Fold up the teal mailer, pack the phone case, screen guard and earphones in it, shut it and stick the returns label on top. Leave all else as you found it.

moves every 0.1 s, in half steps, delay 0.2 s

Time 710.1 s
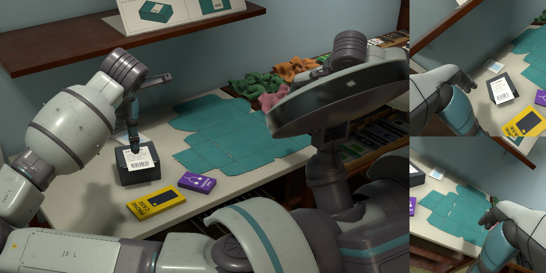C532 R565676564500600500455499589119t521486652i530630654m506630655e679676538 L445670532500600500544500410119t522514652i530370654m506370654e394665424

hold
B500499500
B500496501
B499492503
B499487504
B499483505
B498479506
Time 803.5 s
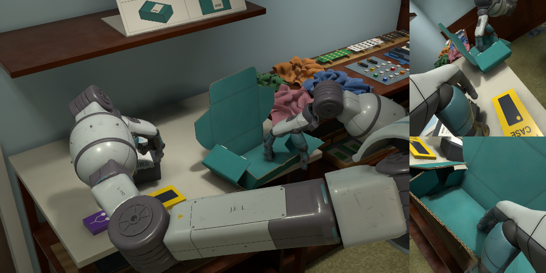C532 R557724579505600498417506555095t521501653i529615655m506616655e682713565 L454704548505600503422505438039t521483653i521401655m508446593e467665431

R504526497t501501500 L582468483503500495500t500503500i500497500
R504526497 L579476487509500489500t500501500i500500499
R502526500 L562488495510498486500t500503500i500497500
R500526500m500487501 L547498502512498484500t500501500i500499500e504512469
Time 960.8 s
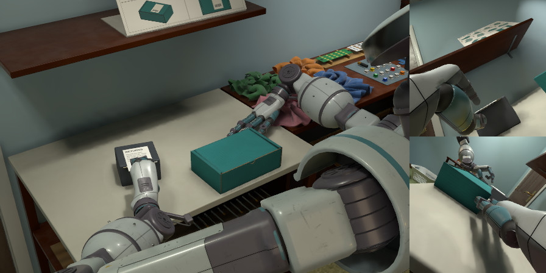C532 R540737627475595479428467439035t573628592i538677619m506689625e628699565 L450711547476550583514587452011t521464653i523419655m509446593e440663388

L497500519
L497498508i500501500
hold
hold
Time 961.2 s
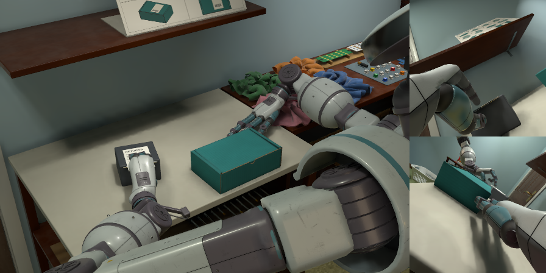C532 R540737627475595479428467439035t573628592i538677619m506689626e628699565 L449712553476550583514587452010t522464653i523420655m509446593e440664392

Lt500498500i500502500
Lt500495500i501505500
hold
Lt500495500i501505500
Lt499495500i500505500
Li500505500
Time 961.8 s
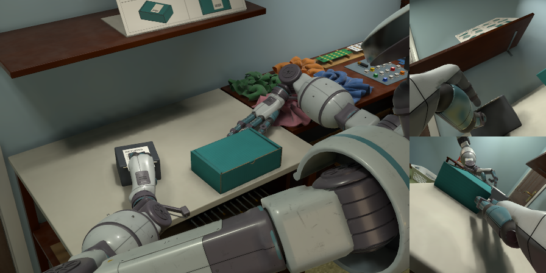C532 R540737627475595479428467439035t573628592i538677619m506689626e628699565 L449712553476550583514587452003t522459653i524425655m509446593e440664392

Lt500495500i501505500
Lt500495500i500500499
Lt500495500
Lt500495500i500499500
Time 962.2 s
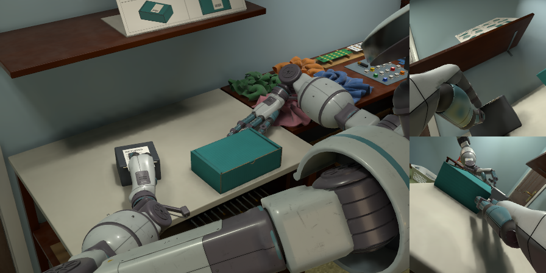C532 R540737627475595479428467439035t573628592i538677619m506689625e628699565 L449711553476550583514587452000t521454653i524429656m509446593e440664392

Lt501497499i501506500
Lt501495497i502510498m500500497
Lt501493496i502512496m500501496
Lt501491497
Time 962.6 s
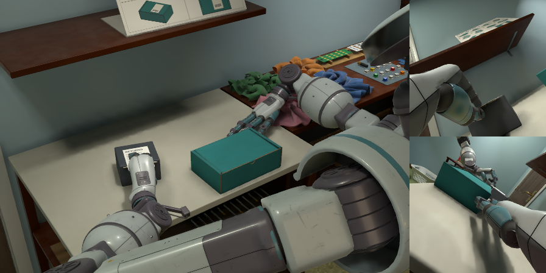C532 R540737627475595479428467439035t573628592i538677619m506689626e628699565 L449712553476550583514587452000t521451654i524428655m509446593e440664392

L500504500i501509497m500500496
Lm500500496
Lt500493498m500500496
L500502500m500500496
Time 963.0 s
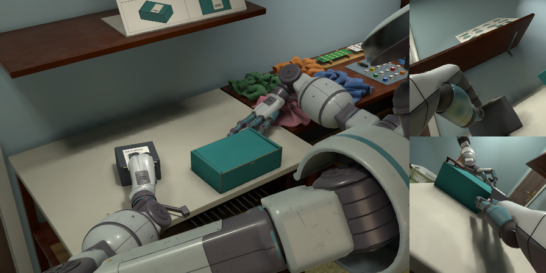C532 R540737627475595479428467439035t573628592i538677619m506689626e628699565 L449711553476549584514587453000t522450653i525430655m509446588e440664392

L501494496m500500496
L503484490t501494498m500500496
L505472481m500500496
L509464475t501494498i502509497m500499497e496472474
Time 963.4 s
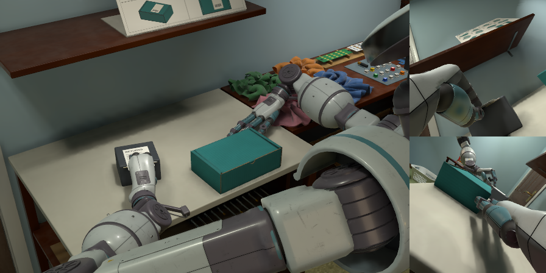C532 R540737627475595479428467439035t573628592i538677619m506689626e628699565 L449710553476549584514587453000t522449652i524431655m509446583e440664391

L507458475
L507456477
L507456475
L508450473
